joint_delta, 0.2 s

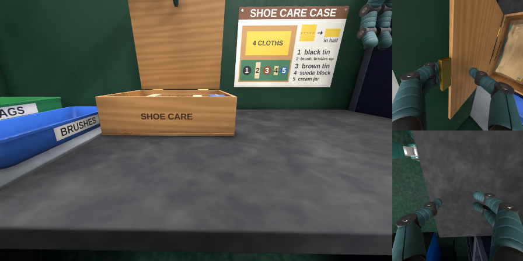R joints 137 96 -83 117 114 -98 53, 431 -293 190, 0 0 -100, 100 -2 0, 59, tips 0 -39 145, 12 38 147, -12 38 147. L joints 142 37 -68 48 -115 79 -138, 775 61 382, 77 0 -64, -64 0 -77, 44, tips 0 31 146, 12 -30 147, -12 -30 147. Torso joints 328. Base. Head 0 17. Camera 181 0 124, 96 0 -29, 0 -100 0

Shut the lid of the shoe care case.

R500501500501500500501501t500500500i500501500m500501500 L500501500503500501501499t500499500i500501500m500500500 B499500500 E501499
